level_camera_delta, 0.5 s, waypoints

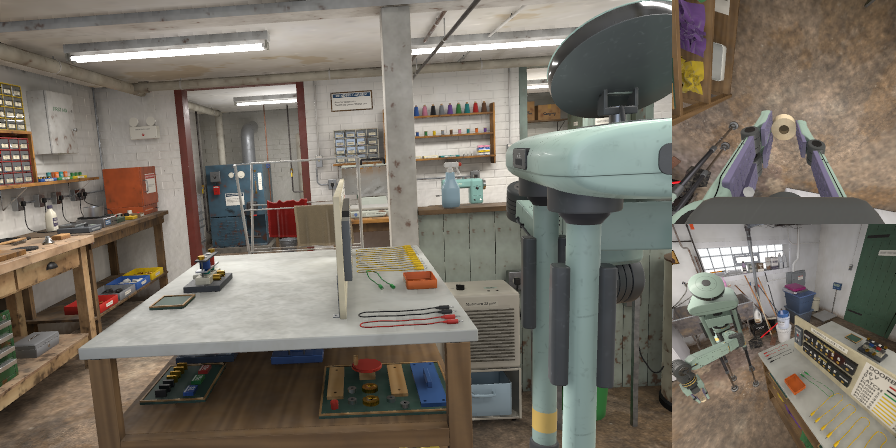R 784 306 1560, 0 100 0, 97 0 23, 29. Base. Camera 1316, -1 13 99, 100 6 0

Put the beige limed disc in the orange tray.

R500500500500500500497 B567456651
